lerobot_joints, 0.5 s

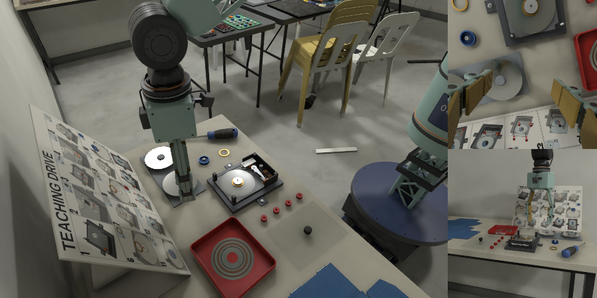R joints 13 64 57 1 60 7, 1033 -226 868, 0 1 -100, 35 94 1, 107. Torso joints 130. Base. Camera 1180 197 1360, -39 -62 -68, -84 55 -3
{"j1.pos": 12.9, "j2.pos": 63.7, "j3.pos": 56.9, "j4.pos": 0.6, "j5.pos": 59.7, "j6.pos": 7.3, "grip.pos": 61, "t1.pos": 129.9, "forward.pos": 0.0, "left.pos": 0.0, "turn_left.pos": 0.0}

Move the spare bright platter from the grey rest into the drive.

{"j1.pos": 15.3, "j2.pos": 66.0, "j3.pos": 54.7, "j4.pos": 0.4, "j5.pos": 59.1, "j6.pos": 10.1, "grip.pos": 61, "t1.pos": 129.9, "forward.pos": -0.1, "left.pos": 0.0, "turn_left.pos": 0.0}
